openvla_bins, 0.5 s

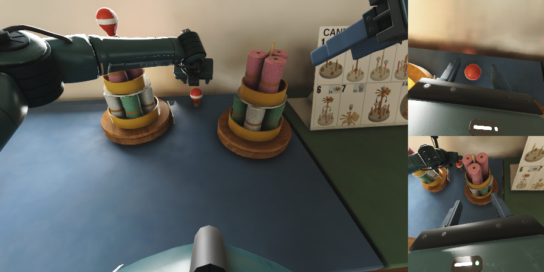R 196 -118 259, -24 5 97, 95 -21 24, 66. L -28 -193 632, 2 3 100, 100 2 -2, 66. Base. Head 1 43. Camera 393, 0 -73 -68

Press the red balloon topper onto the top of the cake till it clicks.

128 128 128 128 128 128 152 127 137 137 128 128 127 153 128 128 128 128 128
